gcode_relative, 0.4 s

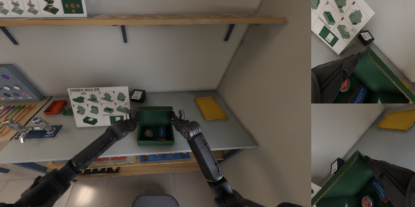R 517 -55 195, 39 86 -32, 66 -51 -55, 25, tips 46 88 62, 22 121 81, 4 129 85, -15 121 83, -34 103 72. L 517 52 197, 38 -87 -32, -66 -50 56, 25, tips 46 -88 62, 22 -121 80, 4 -129 85, -15 -122 82, -33 -104 71. Base. Head 0 45. Camera 135 0 704, 71 0 -71, 0 -100 0

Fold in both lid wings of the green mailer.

T1 G91 G1 X7.4 Y-41.7 Z-1.7 A3.7 B4.0 C4.2 S24.7
T1 M100 (thumb) 1.3 -0.5 1.0
T1 M100 (index) 0.1 0.1 -1.6
T1 M100 (ring) 0.5 -0.2 3.0
T2 G91 G1 X6.9 Y41.9 Z-1.2 A-3.8 B3.2 C-4.6 S24.8
T2 M100 (thumb) 1.4 0.4 0.6
T2 M100 (index) -0.2 1.0 0.5
T2 M100 (middle) 0.3 0.3 1.5
T2 M100 (ring) -0.1 0.9 -0.2
